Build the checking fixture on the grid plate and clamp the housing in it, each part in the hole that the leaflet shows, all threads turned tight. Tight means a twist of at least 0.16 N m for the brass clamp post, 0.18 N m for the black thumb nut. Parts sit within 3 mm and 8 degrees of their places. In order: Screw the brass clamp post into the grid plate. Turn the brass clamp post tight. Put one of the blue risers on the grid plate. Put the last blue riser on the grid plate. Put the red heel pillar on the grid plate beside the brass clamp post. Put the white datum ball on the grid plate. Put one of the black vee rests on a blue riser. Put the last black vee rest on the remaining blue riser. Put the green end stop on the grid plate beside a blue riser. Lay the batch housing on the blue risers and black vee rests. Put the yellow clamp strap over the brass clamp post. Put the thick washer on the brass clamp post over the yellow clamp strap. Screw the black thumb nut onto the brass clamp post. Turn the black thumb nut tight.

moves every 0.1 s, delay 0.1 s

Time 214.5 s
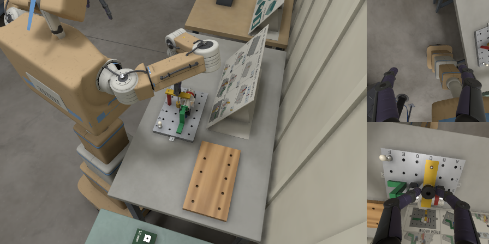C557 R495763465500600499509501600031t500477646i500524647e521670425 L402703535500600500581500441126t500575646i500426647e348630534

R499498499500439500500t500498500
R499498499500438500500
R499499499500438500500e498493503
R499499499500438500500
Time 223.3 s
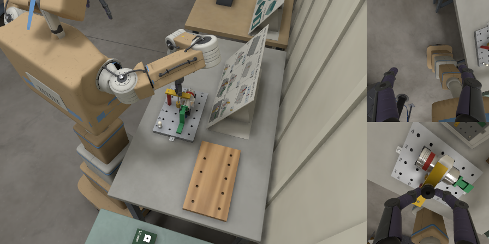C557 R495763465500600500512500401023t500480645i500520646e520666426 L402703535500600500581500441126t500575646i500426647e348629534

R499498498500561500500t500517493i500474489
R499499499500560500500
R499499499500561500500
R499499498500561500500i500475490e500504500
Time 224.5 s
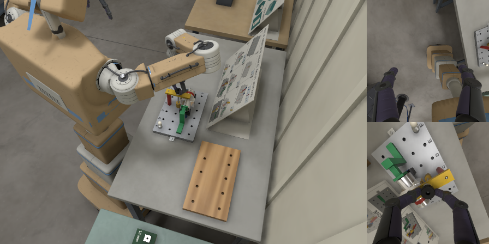C557 R495764465500600500446500584023t500480645i500520646e521670425 L402703535500600500581500441126t500575646i500426647e348629534

R498499499500561500500t500504499i500494498
R498499499500553500500t500499500i500501500
R499499499500512500500t500497500i500503500e500499501
R499499499500466500500t500495500i500504500
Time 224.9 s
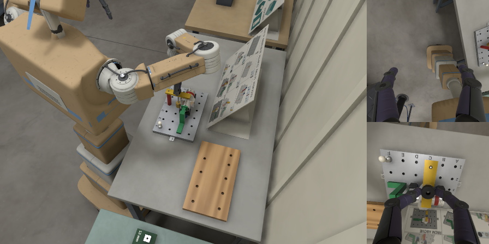C557 R495764465500600499530501596025t500479646i500521646e521672425 L402703535500600500581500441126t500575646i500426647e348629534

R499498499500443500500
R499499499500439500500t500498500
R499499499500438500500t500499500e498493503
R499498499500438500500i500501500
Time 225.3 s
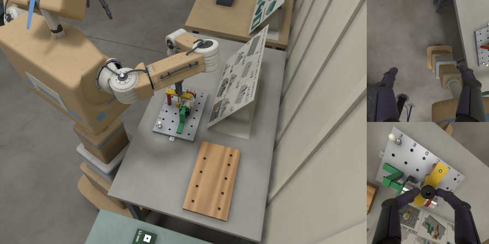C557 R495764465500600499466501594034t500475646i500525647e521670425 L402703535500600500581500441126t500575646i500426647e348629534

R499498500500439500500t500499500
R499498500500439500500e498493503
R499499499500439500500
R499499499500439500500
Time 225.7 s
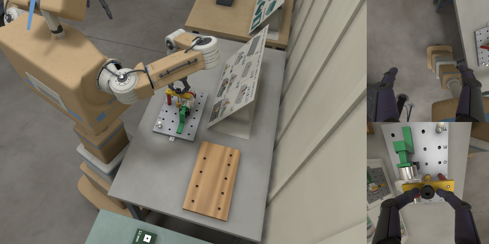C557 R495764465500600500405500531035t500474646i500526647e520667426 L402702535500600500581500441126t500575646i500426647e348629534

R499498499500439500500e498493502
R499498499500439500500
R499499499500439500500
R499499499500438500500e497493504
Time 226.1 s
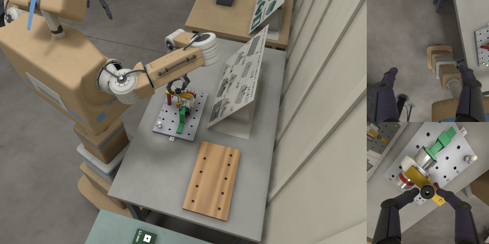C557 R495764465500600500416500445035t500474646i500526647e519664427 L402703535500600500581500441126t500575646i500426647e348630534

R500499499500438500500
R499498499501440500500
R499499499501439500500e500502500
R499499499500439500500
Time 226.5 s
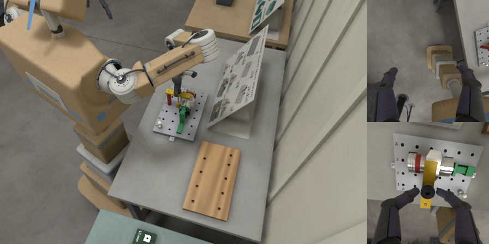C557 R495764465500600500491500400035t500474646i500526647e518661428 L402703535500600500581500441126t500575646i500426647e348629534

R500499499500439500500
R499498499500438500500e501502499
R499498499500439500500
R499499499500438500500t500504500i500495500
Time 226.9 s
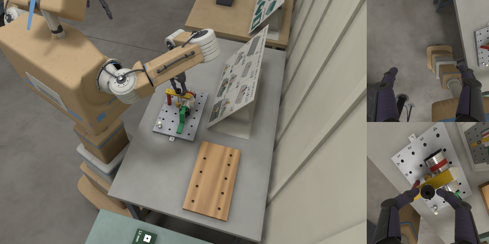C557 R495764465500600500572500431035t500474646i500526647e518661428 L402703535500600500581500441126t500575646i500426647e348629534

R499499499500438500500e501502500
R499499499500442500500t500504500i500495500
R499499499500465500500t500504500i500498500
R499498499500487500500t500504501i500500499
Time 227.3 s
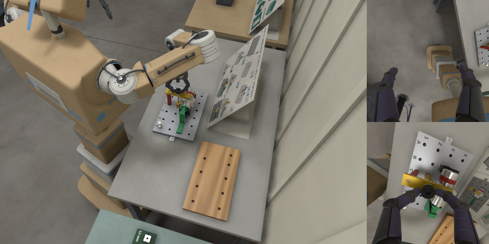C557 R495764465500600500599500512028t500478646i500522647e518662428 L402702535500600500581500441126t500575646i500426647e348629534

Rt500504499i500492498
Rt500513495i500477491
R499499499500504500500t500520490i500466484
R499499499500525500500t500519491i500470486
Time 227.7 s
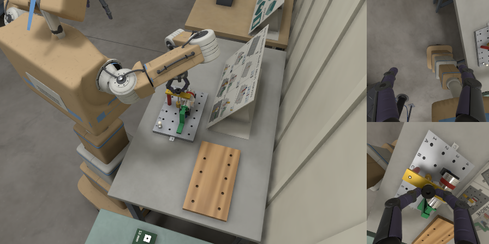C557 R495764465500600500597500524024t500480646i500521646e518662428 L402703535500600500581500441126t500575646i500426647e348630534

R499498499500547500500t500518492i500471487
R499498499500559500500t500517493i500472488
R499499499500562500500
R499499499500561499500e502504499
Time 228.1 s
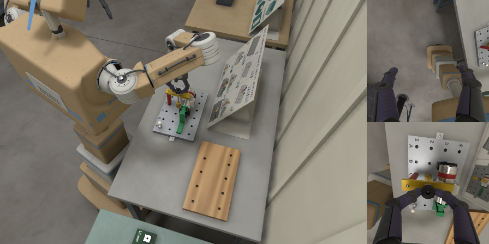C557 R495764465499600500594501467023t500481645i500520646e519664427 L402703535500600500581500441126t500575646i500426647e348629534

R499498499500561499500
R499498499500561500500
R499499499500560500500i500474489
R499499499500562500500
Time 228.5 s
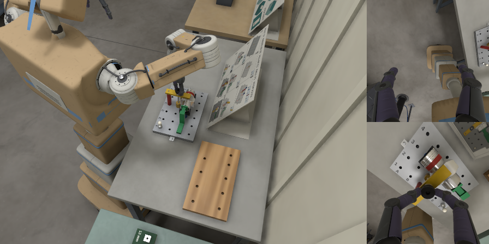C557 R495764465500600500534500406023t500480645i500520646e520667426 L402703535500600500581500441126t500575646i500426647e348629534

R499498499500562500500e501505499
R499498498500561499500t500517493
R499499498500561499500
R499499499500560500500
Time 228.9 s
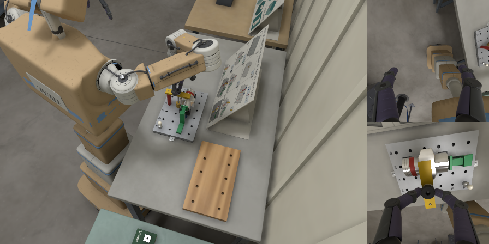C557 R495764465500600500446500416023t500480645i500519646e521669425 L402703535500600500581500441126t500575646i500426647e348630534

R499498499500561500500i500475490e501501500
R499499498500562500500e498495503
R499499499500562500500
R499498499500562500500
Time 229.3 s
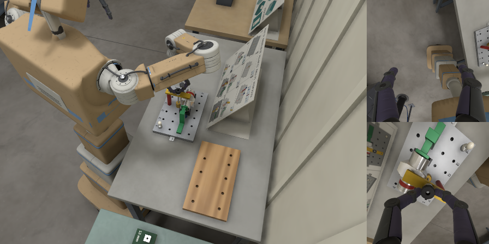C557 R495764465500600500401500489023t500480645i500519646e521670425 L402703535500600500581500441126t500575646i500426647e348630533

R499498498500561500500e499499502
R499499498500562500500e499495502
R498499499500562500500
R498499499500562500500t500516494i500476490
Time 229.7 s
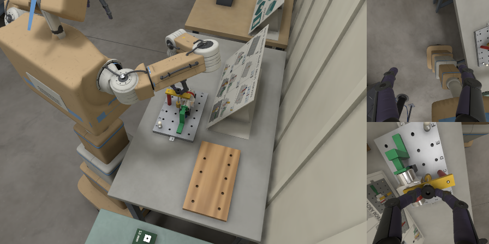C557 R495764465500600500429500570023t500480645i500520646e521670425 L402702535500600500581500441126t500575646i500426647e348630534

R499498499500562500500t500512495i500481493e500501501
R499499499500561500500t500504499i500494498
R498499499500554500500t500499500i500501500
R498498499500511500500t500497500i500503500e500498501
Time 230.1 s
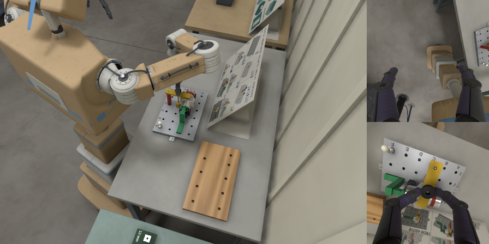C557 R495764465500600499512501599024t500480645i500520646e521671425 L402702535500600500581500441126t500575646i500426647e348629534

R499499499500466500500t500496500i500504500
R499499499500443500500
R499499499500439500500
R499498499500439500500t500499500i500502500e498493503
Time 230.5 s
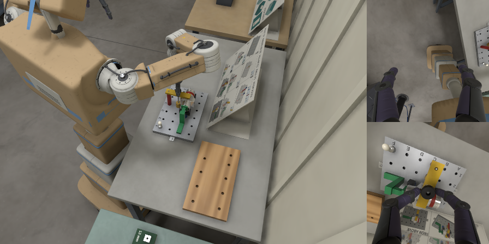C557 R495764465500600499486501599032t500476646i500524647e521670425 L402703535500600500581500441126t500575646i500426647e348629534

R499498499500438500500t500499500
R499498500500440500500t500499500
R499499500500439500500t500499500e498493503
R500499499501438500500
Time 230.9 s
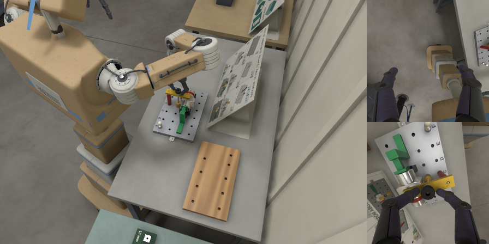C557 R495764465500600499414500552035t500475646i500526647e520668426 L402703535500600500581500441126t500575646i500426647e348629534

R499499499500440500500
R499498499500438500500
R499498499500438500500e496492505
R499499499500438500500
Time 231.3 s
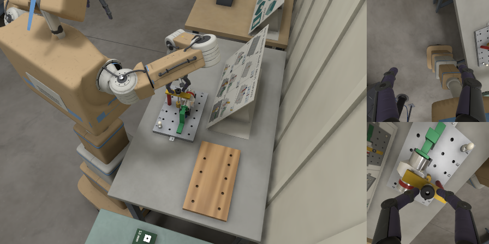C557 R495764465500600500406500466036t500474646i500526647e520665427 L402702535500600500581500441126t500575646i500426647e348630534

R499499499500438500500
R499499499500439500500
R499498499501439500500
R499498499501440500500e500499499
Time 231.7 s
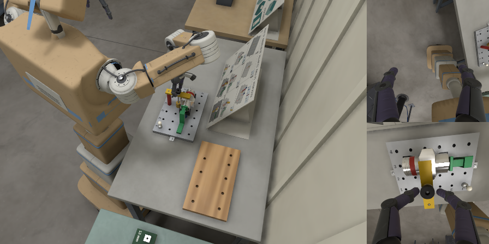C557 R495764465500600500470500404036t500474646i500526647e519662428 L402703535500600500581500441126t500575646i500426647e348629534

R499498499500438500500
R499499499500439500500
R500499499500438500500e501503500
R500499499500440500500
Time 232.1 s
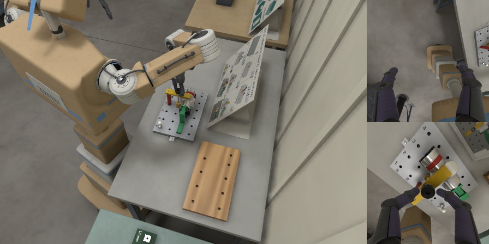C557 R495764465500600500556500417036t500474646i500526647e518661428 L402702535500600500581500441126t500575646i500426647e348630534

R499499499500439500500t500504500i500495500
R499498499500439500500e500502501
R499498499500444500500t500504500i500495500
R499499499500464500500t500504500i500495500
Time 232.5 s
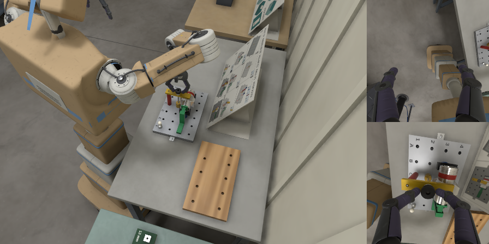C557 R495764465500600500600500492030t500477646i500523647e518662428 L402703535500600500581500441126t500575646i500426647e348629534

R499499499500486500500t500504500i500499500
Rt500508497i500486495
Rt500517493i500473488
R499499499501504500500t500519491i500469485
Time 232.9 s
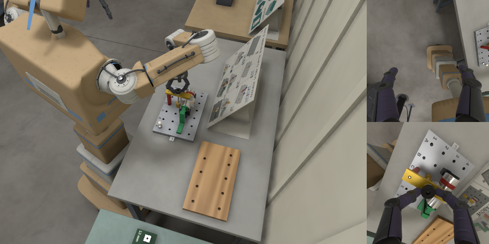C557 R495764465500600499597500524025t500480646i500521647e518662428 L402703535500600500581500441126t500575646i500426647e348629534

R499498499501525500500t500517493i500472487
R499498499500548500500t500518493i500472488
R499498499500558500500
R499498499500561500500
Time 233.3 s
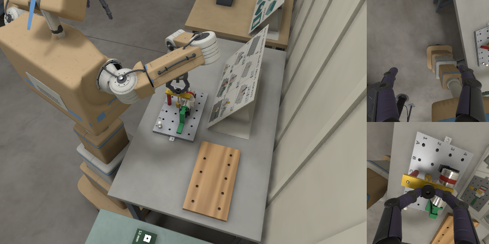C557 R495764465499600500599501489023t500480645i500520646e519663427 L402703535500600500581500441126t500575646i500426647e348629534

R499498499500561500500e501505499
R499499499500562500500
R499498499500561500500t500517493i500474489
R499498499500561500500i500475489
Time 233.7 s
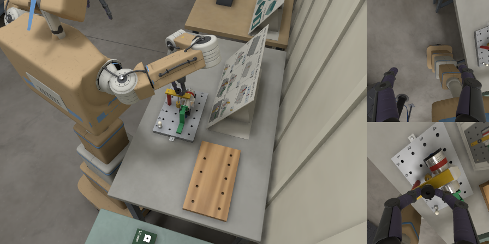C557 R495764465499600500553501415023t500480645i500520646e520666426 L402703535500600500581500441126t500575646i500426647e348630534

R499499499500562500500
R499499499500561500500t500516494e500503501
R499498499500561500500
R499498499499561500500
